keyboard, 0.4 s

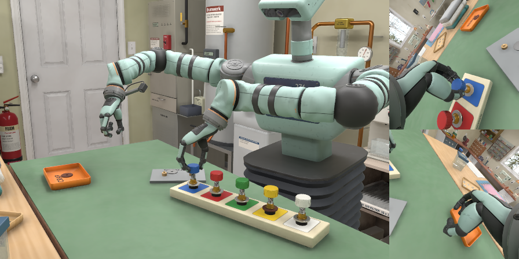R -231 284 1088, 16 98 -8, -43 0 -90, 14, tips 14 20 90, 14 58 92, 6 36 62. L -3 320 930, 1 100 0, 94 -1 35, 22, tips 13 -21 104, 21 -55 105, 5 -55 105. Base. Camera 1263, 0 23 97, 100 0 0

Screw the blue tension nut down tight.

L> f1 e42 x15 thumb 1 -5 -2 index -1 3 0 middle 0 2 -1
